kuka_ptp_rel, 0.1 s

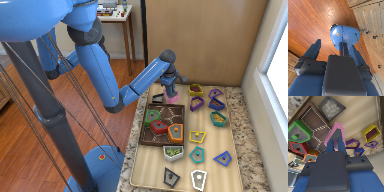R joints 7 1 120 0 -114 -115, 437 -260 133, 11 -1 -99, 94 31 10, 16. L joints 0 -20 131 0 -111 0, 299 216 87, 0 0 -100, 0 -100 0, 94. Torso joints 831. Base. Camera -165 -874 882, 42 61 -67, 79 -61 -5

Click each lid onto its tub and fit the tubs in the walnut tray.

R: PTP_REL {A1 1.51, A2 -2.33, A3 2.56, A4 -0.09, A5 -0.22, A6 8.57}
R: GRIP(0.3)
L: PTP_REL {A1 0.14, A2 -0.11, A3 0.09, A4 0.03, A5 0.05, A6 -0.13}
